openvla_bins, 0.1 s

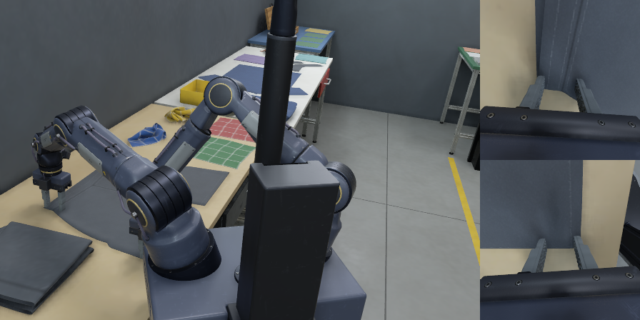R -253 272 1316, -8 90 42, 95 19 -23, 41. L -608 147 1514, -8 90 43, 95 20 -23, 46. Base. Camera 1633, 8 -90 -42

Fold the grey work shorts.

127 128 128 128 128 128 71 128 128 128 127 128 127 83 128 128 128
